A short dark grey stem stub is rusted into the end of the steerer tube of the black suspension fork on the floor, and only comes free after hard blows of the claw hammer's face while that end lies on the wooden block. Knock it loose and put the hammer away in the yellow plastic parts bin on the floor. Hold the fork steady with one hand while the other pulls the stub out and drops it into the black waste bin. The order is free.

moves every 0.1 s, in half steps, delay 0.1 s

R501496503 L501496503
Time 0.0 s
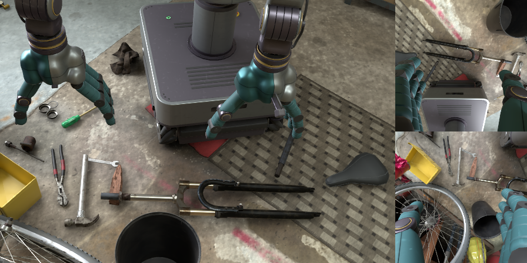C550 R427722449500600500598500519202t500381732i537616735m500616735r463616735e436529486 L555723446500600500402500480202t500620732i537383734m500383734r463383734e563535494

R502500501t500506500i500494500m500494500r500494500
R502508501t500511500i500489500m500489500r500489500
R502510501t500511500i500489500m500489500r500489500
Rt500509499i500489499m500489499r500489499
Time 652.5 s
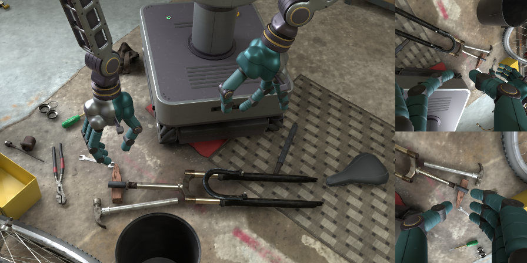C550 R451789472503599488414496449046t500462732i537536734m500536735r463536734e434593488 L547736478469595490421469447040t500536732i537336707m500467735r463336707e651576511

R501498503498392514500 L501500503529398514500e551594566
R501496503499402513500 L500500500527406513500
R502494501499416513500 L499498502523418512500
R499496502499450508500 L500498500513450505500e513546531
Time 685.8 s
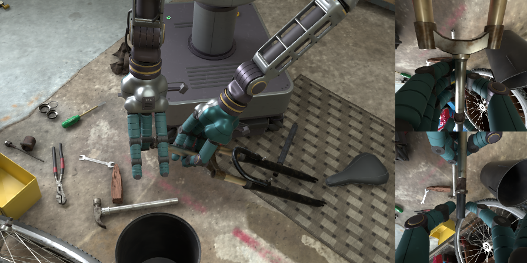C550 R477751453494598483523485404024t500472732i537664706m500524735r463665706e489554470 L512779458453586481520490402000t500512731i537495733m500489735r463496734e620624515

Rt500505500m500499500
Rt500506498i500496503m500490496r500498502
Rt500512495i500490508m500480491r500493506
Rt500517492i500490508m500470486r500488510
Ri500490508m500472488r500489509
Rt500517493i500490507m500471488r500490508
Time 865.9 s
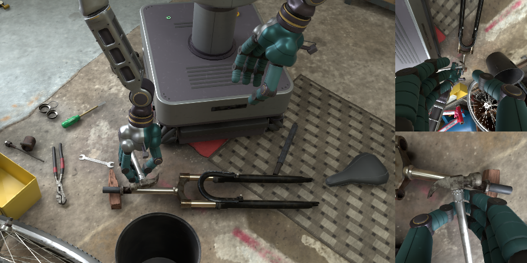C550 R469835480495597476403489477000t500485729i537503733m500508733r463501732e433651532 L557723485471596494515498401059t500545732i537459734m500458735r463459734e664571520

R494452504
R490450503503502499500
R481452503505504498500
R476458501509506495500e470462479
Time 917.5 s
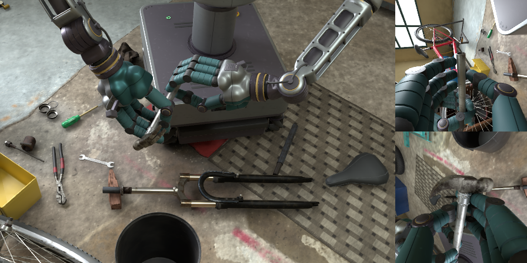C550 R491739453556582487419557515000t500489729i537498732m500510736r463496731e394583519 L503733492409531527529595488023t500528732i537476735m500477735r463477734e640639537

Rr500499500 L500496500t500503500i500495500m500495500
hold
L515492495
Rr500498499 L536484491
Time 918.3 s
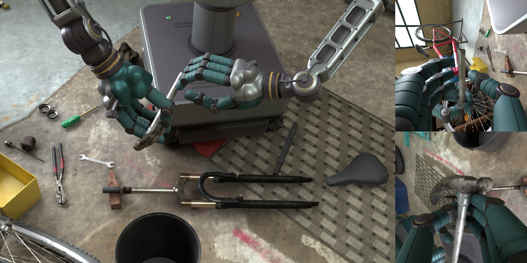C550 R491739453556582487419557515000t500489729i537498732m500510736r463497732e394583520 L514729489409532526530595487036t500533732i537469735m500470735r463469735e647635539

R476530521496488520500 L597470486494498472500
R470538525495484524500e549466434 L598472488494496467500
R467542528496482526500e566460419 L597472490493496465500
R464544529496482526500e580458410 L596476492493498465500
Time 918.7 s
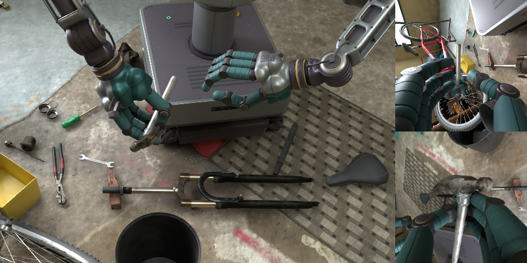C550 R487745456548587489413549508000t500489729i537498732m500510736r463497732e399579513 L534725485416549522547587485035t500533732i537469735m500470735r463469734e663616537

R466542525496484526500e603452395 L594474491493498465500
R463542526497484529500e623452388 L591476490494498467500
R465540527497484529500e650460382 L582476490495498470500e508434480
R464542529497482529500 L570480492495500474500e502406475
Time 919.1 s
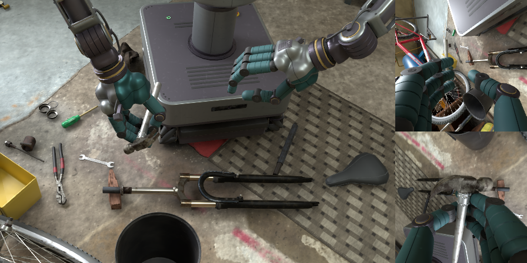C550 R479756462535593491406535496000t500489729i537498732m500510736r463497732e412573499 L553721483430570515568572483035t500533732i537469735m500470735r463469734e673590533

R462550525496482531500 L556484495496498479500e488410465
R460558523495482533500 L547488496497498481500e485422468
R467556523497486529500 L530490501501500487500e488464482
R478558523496488526500 L513492499
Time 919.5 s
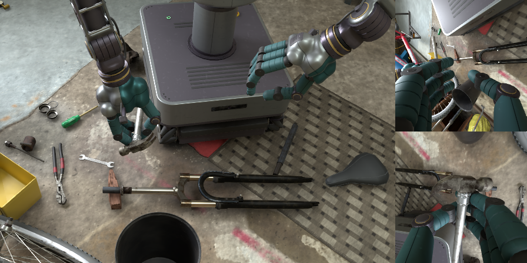C550 R473767467522597491403521485000t500489729i537498732m500510736r463497732e440572481 L566719481442580512578560483035t500533732i537469735m500470735r463469734e674572530

R484566524495490524500
R492572520494492521500
R495578522494494519500e623592496
R497582523495494517500e607598509
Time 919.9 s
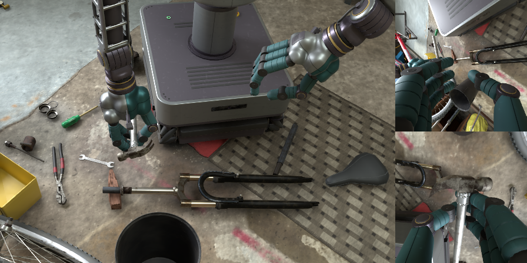C550 R469781471511599489403508477000t500489729i537497731m500510736r463497732e466585475 L568719481444582512580557483035t500533732i537469735m500470735r463469734e673570528

R501586524494496515500e605604519
R504584523492496514500e603606527
R502584522492496514500e598606536
R501584524492496514500e592606544
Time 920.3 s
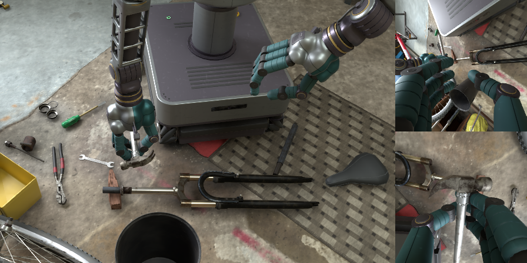C550 R468800474504599486404500473000t500489729i537497731m500510736r463497732e481604478 L568718481444582512580557483035t500533732i537469735m500470735r463469734e673570528

R501584520493498512500e578604552
R501584518494498510500e559602557
R502576512e534590553
R501566509
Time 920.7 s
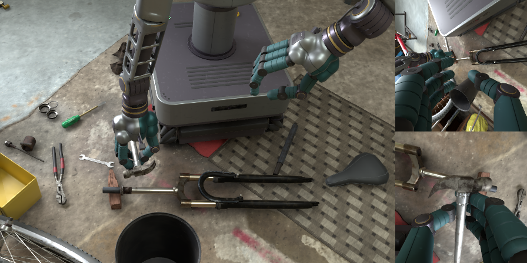C550 R468818477498599483405493471000t500488729i537497731m500510736r463497732e491623488 L567718481444582512580557483035t500533732i537469735m500470735r463469734e673570528

R503550503
R500534504497500503500e493544532
R501518503e490526520
Re493512508
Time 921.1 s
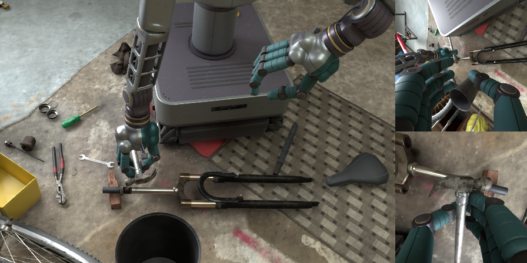C550 R468831478496598483405491471000t500488729i537497731m500510736r463497732e490635496 L568718481444582512580557483035t500533732i537469735m500470735r463469734e673570528

hold
hold
hold
R504500502502504496500
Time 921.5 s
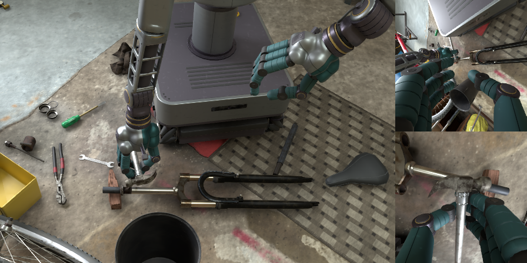C550 R468832478496598482405490471000t500489729i537497731m500510736r463497732e489636496 L568718481444582512580558483035t500533732i537469735m500470735r463469734e673570528

R506504500501506492500
R507508499502508490500
R507506499503506488500
R507504499503506488500
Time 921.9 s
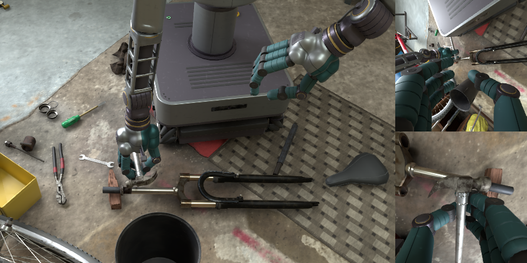C550 R469834478498599484404494474000t500489729i537497731m500510736r463497731e483637498 L567718481444582512580558483035t500533732i537469735m500470735r463469734e673570528

R503504497503506488500
R505510498502506490500
R501514498
R502516501500502496500
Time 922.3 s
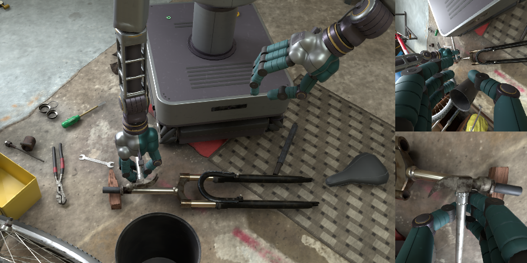C550 R471837478504599487402501478000t500489729i537497731m500510736r463497731e471640501 L568718481444582512580558483035t500533732i537469735m500470735r463469734e673570528

R499512502
R498504499
hold
Rr500498499
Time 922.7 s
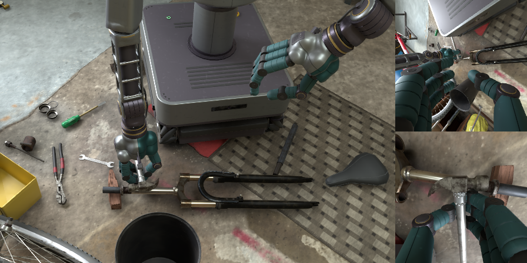C550 R471840478505599487402503479000t500489729i537496731m500510736r463497732e466644506 L567718481444582512580558483035t500533732i537469735m500470735r463469734e673570528

hold
hold
R500498500t500506497i500500499m500493497r500499499
Rt500501500i500500501m500499500r500500501
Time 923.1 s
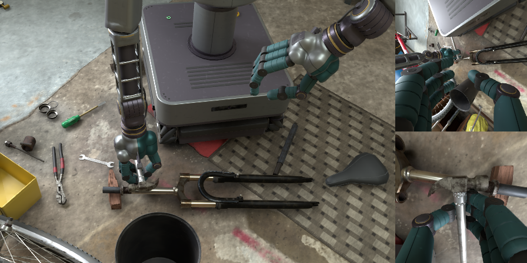C550 R470840478506599487402503479000t500489729i537496731m500510736r463497732e466644506 L567718481444582512580558483035t500533732i537469735m500470735r463469734e673570528

Rt500499500i500501500m500501500r500501500
Rt500498500i500502501m500501500r500502500
Rt500498500i500503500m500502499r500502499
Rt500497499i500504500m500502499r500502499
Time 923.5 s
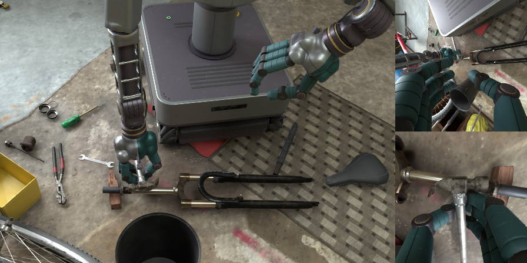C550 R470841478506599486402503479000t500486730i537497731m500513737r463500733e465645507 L567718481444582512580558483035t500533732i537469735m500470735r463469734e673570528

Rt500489501i500516502m500510499r500510500
Rt500480501i500517501m500514499r500522501
Rt500475502i500526503m500516499r500535502
Rt500485501i500523502r500523501
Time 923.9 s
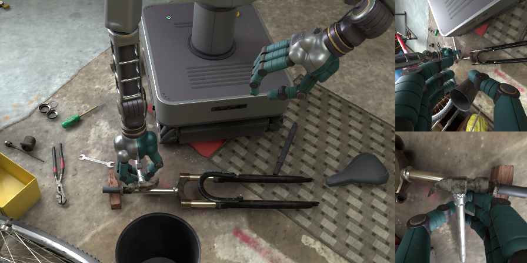C550 R470841478506599486402503479021t500473731i537511732m500523735r463514733e466645507 L567718481444582512580558483035t500533732i537469735m500470735r463469734e673570528

Rt500495501i500523503r500511501
Rt500503501i500518502
Ri500515502
Rt500503500i500513502r500499500
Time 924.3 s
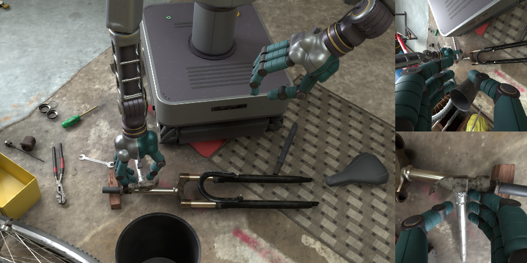C550 R471841478505599487402503479038t500464732i537529733m500531735r463532734e466644507 L568718481444582512580558483035t500533732i537469735m500470735r463469734e673570528

Ri500512502
hold
hold
R499486497t500498500i500510502m500502500r500501500
R499474497
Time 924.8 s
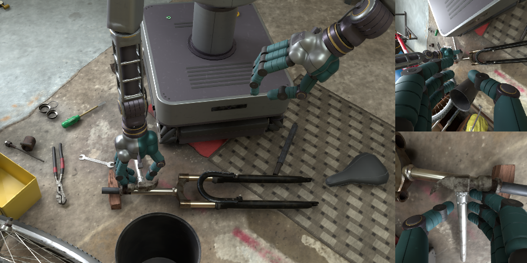C550 R471841478505599487402502479036t500466732i537533734m500531735r463531734e467645506 L568718481444582512580558483035t500533732i537469735m500470735r463469734e673570528

R498460495
R500450496i500505501r500501500
R502438501i500500501
R502428501i500495500
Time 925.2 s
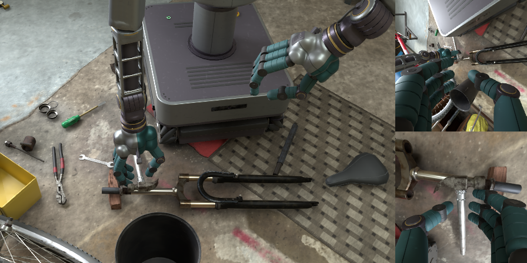C550 R470833478505599485402502479040t500464732i537542736m500533735r463532734e469637499 L567718481444582512580558483035t500533732i537469735m500470735r463469734e673570528

R502424501503500499500i500492499
R504426502i500492498
R506434502e495440464
R504446502
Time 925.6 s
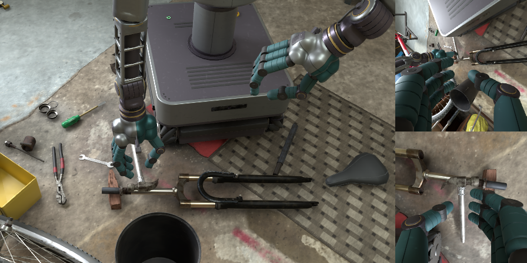C550 R470818478505599485402502479040t500464732i537534735m500533735r463533734e474623488 L567718481444582512580558483035t500533732i537469735m500470735r463469734e673570528

R502468501i500499500
hold
R501498503
hold
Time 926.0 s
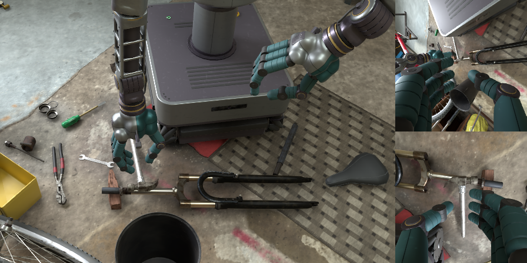C550 R471813478505599486402503479040t500464732i537533734m500533735r463533734e474616484 L568718481444582512580558483035t500533732i537469735m500470735r463469734e673570528

hold
R495482496507502503500
R488468493515504506500
R482456486519506506500
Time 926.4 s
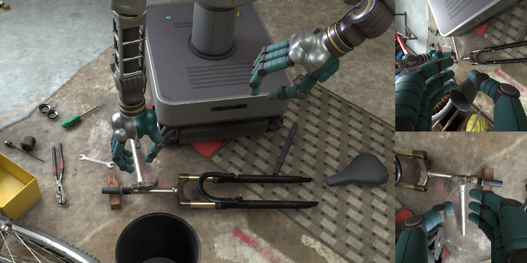C550 R470811478504599489402502480040t500464732i537533734m500533735r463533734e474615484 L567718481444582512580558483035t500533732i537469735m500470735r463469734e673570528

R480458492521506506500
R481462492519504506500
R487470495516502504500
R491482496507502503500
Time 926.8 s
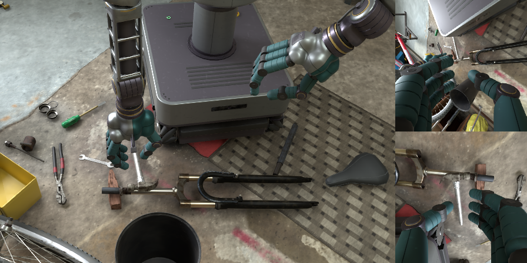C550 R466804477500600502401500484040t500464732i537533734m500533735r463533734e470607480 L568718481444582512580558483035t500533732i537469735m500470735r463469734e673570528

hold
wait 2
R502496501
hold
hold
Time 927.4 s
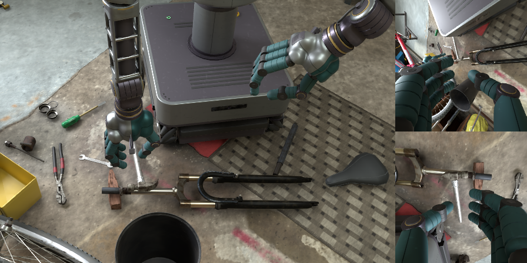C550 R465803476499600504401499485040t500464732i537533734m500533735r463533734e469605480 L567718481444582512580558483035t500533732i537469735m500470735r463469734e673570528

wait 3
R499496502502500501500
hold
hold
R499498502499500502500
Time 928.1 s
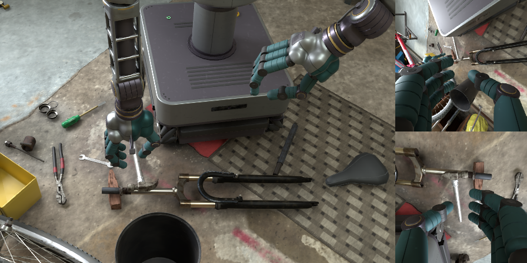C550 R465803476498600505401499485040t500464732i537533734m500533735r463533734e469605480 L567718481444582512580558483035t500533732i537469735m500470735r463469734e673570528

hold
R499498502499498502500e504506502
Re502504501
R498498499499500502500
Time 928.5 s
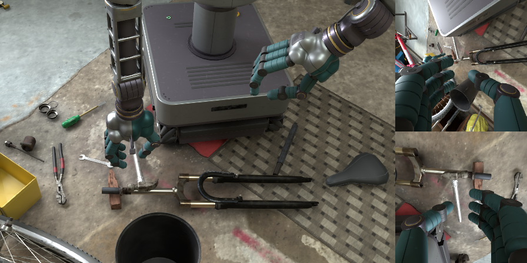C550 R465803476498600505401498484040t500464732i537533734m500533735r463533734e470605480 L567718481444582512580558483035t500533732i537469735m500470735r463469734e673570528

R498498499498500504500e506506500
Re504504502
R498498499498498504500e506506502
R499498497e506506500
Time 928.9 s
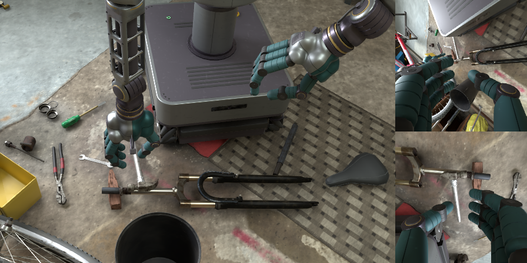C550 R465803476497600504401497484040t500464732i537533734m500533735r463533734e472605480 L567718481444582512580558483035t500533732i537469735m500470735r463469734e673570528

R499496497498500504500e506504500
R499496497e502504501
R498496499498500504500e504504502
R501496498e506504500
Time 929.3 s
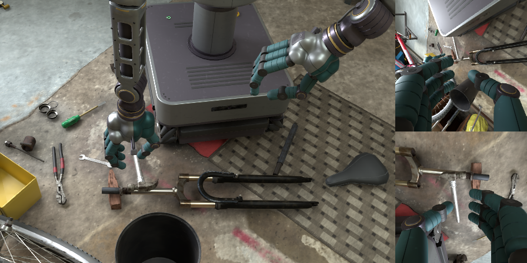C550 R465803475495600504401495484040t500464732i537533734m500533735r463533734e474605479 L567718481444582512580558483035t500533732i537469735m500470735r463469734e673570528

R500496500498498504500e506504500
R501496498e509504499
R501496498497500501500e511504500
R501496498497500501500e515502500
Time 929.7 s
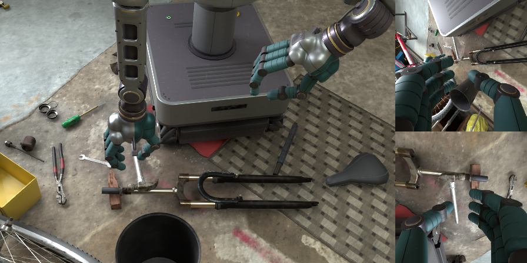C550 R465803474493600504402493483040t500464732i537533734m500533735r463533734e475606479 L567719481444582512580558483035t500533732i537469735m500470735r463469734e673570528

R502496501497500501500e515504500
R503496497497500501500e520504499
R503496497497498501500e522504500
R502496496e522506500
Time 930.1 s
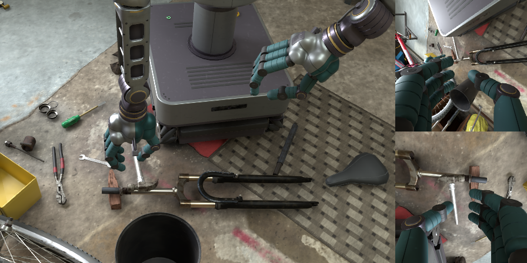C550 R465803474492600502402493483040t500464732i537533734m500533735r463533734e476605479 L567718481444582512580558483035t500533732i537469735m500470735r463469734e673570528

R502498496497500501500e520506499
R504498495497500501500
R505498498
R504496495
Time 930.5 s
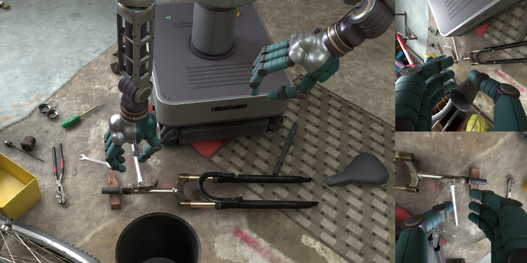C550 R465803473491600501402492482040t500464732i537533734m500533735r463533734e479606479 L568719481444582512580558483035t500533732i537469735m500470735r463469734e673570528

R503496497498500499500e517504501
R505498498e516506502
R504498500e514506502
R505496498497500501500e513504501
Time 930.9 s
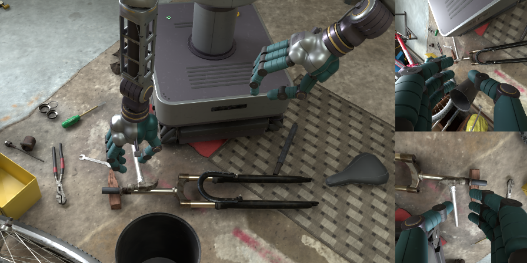C550 R466803472492600500402492482040t500464732i537533734m500533735r463533734e481606479 L567718481444582512580558483035t500533732i537469735m500470735r463469734e673570528

R503496497
R503496497
R503498499500498500500
R503498499
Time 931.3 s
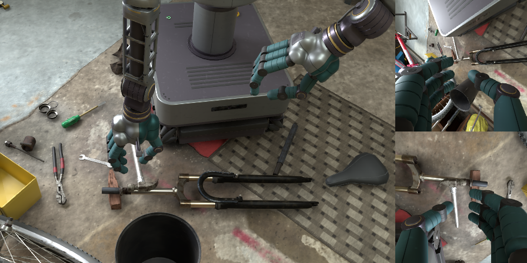C550 R467803471491600499402491482040t500464732i537533734m500533735r463533734e482606479 L568718481444582512580558483035t500533732i537469735m500470735r463469734e673570528

hold
R501496498
hold
hold
hold
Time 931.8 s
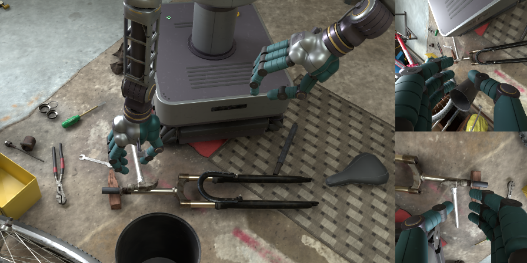C550 R467803471491600499402491481040t500464732i537533734m500533735r463533734e483606479 L567718481444582512580558483035t500533732i537469735m500470735r463469734e673570528

hold
R509508515492500503500t500502500i500498500m500498500r500499500
R518522529484500507500i500499500m500499500
R529538551477498510500t500505498i500498499m500497499r500498499
R530544553471498514500t500501500i500499500m500499500r500500501
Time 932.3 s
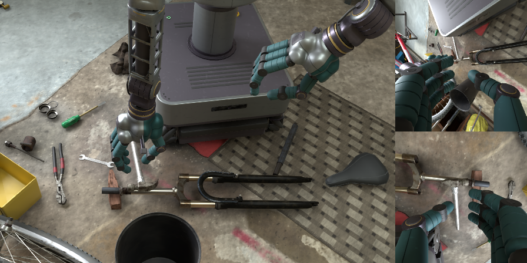C550 R469806474488599493403487482038t500466732i537532734m500532735r463532734e484608480 L568718481444582512580558483035t500533732i537469735m500470735r463469734e673570528

R528548553473498513500t500503499i500498500m500498500r500499500
R521550539478498512500t500499500i500501500m500501500r500501500
R508550516486500507500t500499501i500500501m500501500r500499500
R500550504492500503500t500499501m500501500
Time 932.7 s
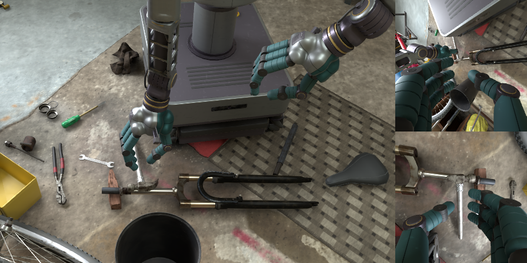C550 R474817483480595477404476483035t500467731i537531734m500531734r463532734e492622487 L568718481444582512580558483035t500533732i537469735m500470735r463469734e673570528

R492538493
R493528495
R496512494i500500499
hold
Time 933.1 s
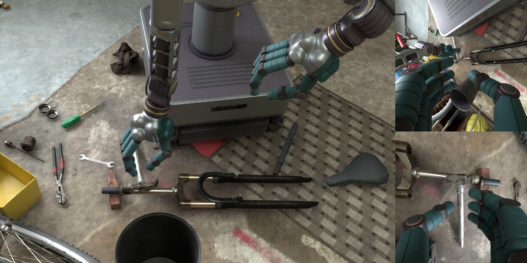C550 R472825481479595475405475484036t500467732i537531735m500531734r463531735e493631493 L568718481444582512580557483035t500533732i537469735m500470735r463469734e673570528

hold
hold
hold
R496514498t500502499r500499500
R493530495t500504499i500499500m500498500r500498500
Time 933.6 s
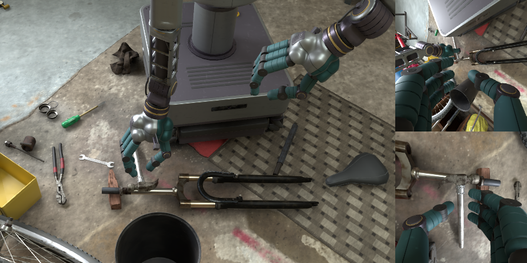C550 R472825481479595475405475484036t500467732i537531734m500531734r463531735e493632493 L568718481444582512580558483035t500533732i537469735m500470735r463469734e673570528

R493540495t500501500i500501500m500499500r500499500e463542532
R494534493t500503500i500499500m500499500r500499500e424540534
R495526496t500499500m500499500e408534534
R494518493e417528533
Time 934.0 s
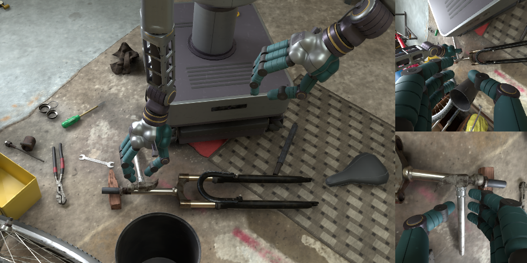C550 R471833480479595475405474484033t500469732i537531734m500530734r463530735e486639498 L568718481444582512580557483035t500533732i537469735m500470735r463469734e673570528

Rt500499500e443518522
hold
R500498500
Rt500502500i500498500m500498500r500497500
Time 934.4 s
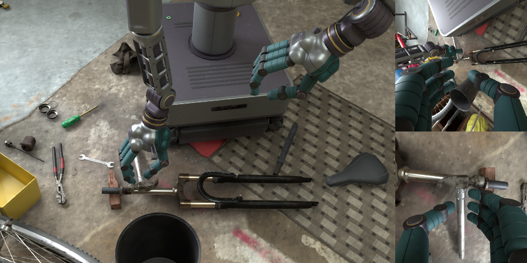C550 R470835479479595475405474484033t500468732i537530734m500529734r463529735e476642502 L568718481444582512580558483035t500533732i537469735m500470735r463469734e673570528

Rt500504500i500496500m500496500r500495500
Rm500496500r500495500
Rt500504500i500496500m500496500r500495500
R499496502t500504500i500496500m500496500r500495500
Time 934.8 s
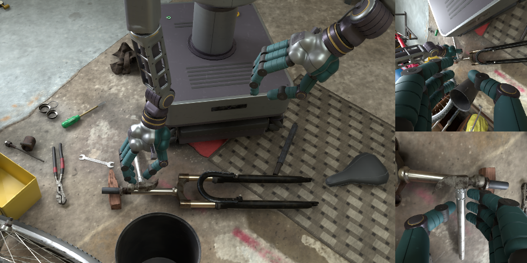C550 R470835479479595475404475484026t500471731i537526734m500526734r463525735e475642503 L567718481444582512580558483035t500533732i537469735m500470735r463469734e673570528

Rt500504500i500496500m500496500r500495500
Rt500504500i500496500m500496500r500495500
Rt500499500i500496500m500496500r500499500
Ri500496500m500496500
Ri500496500m500501500
Rt500503499i500499500m500499499r500497499
